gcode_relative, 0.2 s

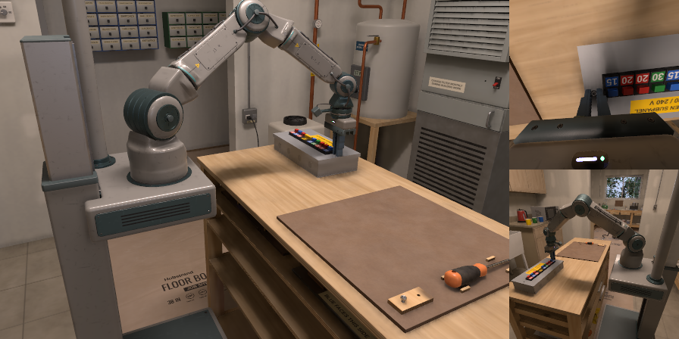R 655 40 78, 1 1 -100, 4 100 1, 9. Base. Camera -120 -970 521, 39 84 -38, 91 -42 0

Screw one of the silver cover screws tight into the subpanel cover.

G91 G1 X0.0 Y0.0 Z0.0 A0.0 B0.0 C0.0 S0.5
